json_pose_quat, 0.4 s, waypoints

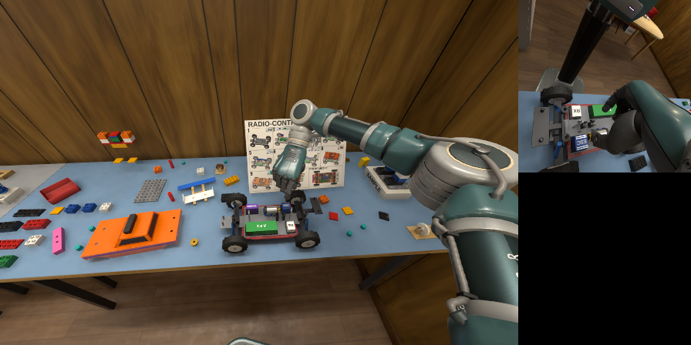R 500 -6 992, -5 -3 -100, -95 31 4, 24, tips 15 20 124, 15 74 125, 7 44 74, -10 40 66, -21 39 60. Base. Camera 136 15 1391, 72 15 -68, 21 -98 0
{"arm": {"position": [0.500, -0.006, 0.992], "rotation": [0.031, 0.589, -0.807, -0.001], "gripper": 0.024, "thumb": [0.015, 0.020, 0.124], "index": [0.015, 0.074, 0.125], "middle": [0.007, 0.044, 0.074], "ring": [-0.010, 0.040, 0.066], "little": [-0.021, 0.039, 0.060]}, "base": [0.000, 0.000, 0.000]}

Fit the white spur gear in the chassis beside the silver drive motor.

{"arm": {"position": [0.503, -0.055, 0.989], "rotation": [0.023, 0.387, -0.922, -0.016], "index": [0.015, 0.073, 0.125]}}
